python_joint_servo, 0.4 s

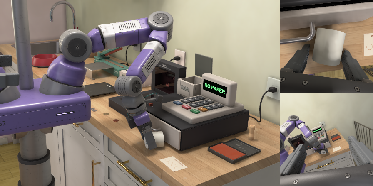R joints 14 26 -4 105 62 88 56, 430 -106 379, -1 100 -7, 98 -1 -18, 94. L joints -100 -56 -126 141 60 -75 145, 273 355 28, 6 34 -94, 98 -19 0, 72. Torso joints 372. Camera 1289 -206 606, -84 43 -33, 45 89 2
right.servo_j([0.247, 0.456, -0.075, 1.834, 1.074, 1.539, 0.972])
right.gripper.move(0.094)
left.servo_j([-1.749, -0.983, -2.199, 2.469, 1.039, -1.314, 2.530])
left.gripper.move(0.072)
torso.move(0.372)

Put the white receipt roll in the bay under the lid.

left.gripper.move(0.052)
